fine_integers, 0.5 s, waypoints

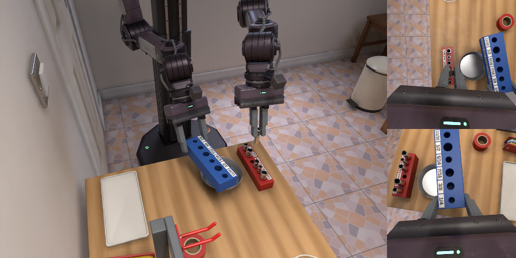R 583 -180 93, 54 0 -84, 12 -99 7, 54. L 657 -36 152, 37 -8 -93, -20 -98 1, 11. Camera 1097 -407 671, -67 29 -68, 39 92 0
58292,-18021,9260,29754,2146,8658,5388,65701,-3563,15187,30225,-3063,5893,1083

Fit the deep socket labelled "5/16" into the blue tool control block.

59779,-12887,9683,29092,6349,9396,4387,66348,-4517,17201,28079,-8065,7038,0
